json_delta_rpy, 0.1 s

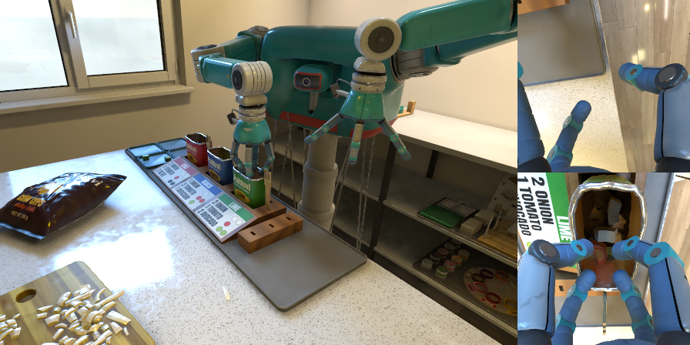R 451 77 121, -1 1 -100, -53 84 1, 29, tips 0 -21 123, 19 0 122, 0 21 124, -20 0 122. L 391 300 209, 2 -4 -100, -92 -39 0, 40, tips 0 26 123, 95 0 110, 0 -26 123, -96 0 109. Base. Camera 976 567 449, -68 -60 -42, -67 74 2

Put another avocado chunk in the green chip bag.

{"right": {"position": {"x": 4.5, "y": -7.4, "z": 10.3}, "rotation": {"roll": -0.2, "pitch": -0.1, "yaw": 0.3}, "grip": 0.24}}
